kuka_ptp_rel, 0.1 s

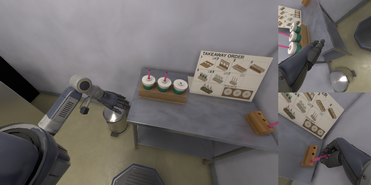R joints 79 80 -73 53 88 -64 -27, 500 -627 190, 0 0 -100, 100 -9 0, 6, tips 15 36 125, 22 55 126, 4 58 125, -13 58 122, -28 59 109. L joints 76 47 -77 109 67 -90 -56, 405 250 102, 11 22 -97, -25 95 19, 29, tips 56 -104 74, 27 -143 97, 5 -153 101, -18 -145 97, -40 -123 85. Torso joints 591. Base. Camera 108 15 648, 63 14 -77, 21 -98 0

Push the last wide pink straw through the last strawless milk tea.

R: GRIP(0.0)
R: SET_ring({ring_x 0.0, ring_y -3.0, ring_z 0.0})
R: SET_little({little_x -0.1, little_y -2.5, little_z 0.0})
